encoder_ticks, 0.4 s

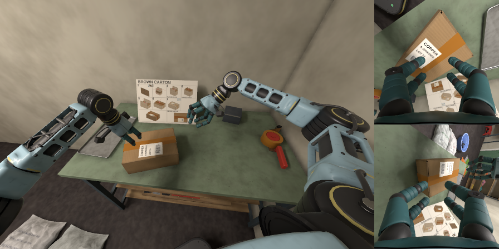R joints 77 68 -72 95 121 -71 -58, 511 -232 257, 12 66 -74, 14 73 67, 30, tips 19 -23 131, 19 23 131, -19 23 131, -19 -23 131. L joints 73 20 -63 80 69 -92 -93, 565 42 212, 16 -19 -97, 83 56 3, 42, tips 19 30 131, 19 -29 131, -19 -29 131, -19 29 132. Torso joints 788. Base. Head -23 43. Camera 131 -35 633, 67 -29 -68, -40 -92 0
2920,2825,1225,3125,3420,1236,1385,30,19,-23,131,19,23,131,-19,23,131,-19,-23,131,2877,2275,1326,2961,2828,1001,995,42,19,30,131,19,-29,131,-19,-29,131,-19,29,132,788,0,0,2048,1782,2537

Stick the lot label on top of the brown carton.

2919,2825,1225,3124,3420,1236,1385,30,19,-23,131,19,23,131,-19,23,131,-19,-22,131,2833,2404,1409,3094,2787,1022,1305,42,19,30,131,19,-29,131,-19,-30,132,-19,29,132,788,0,0,2048,1781,2537
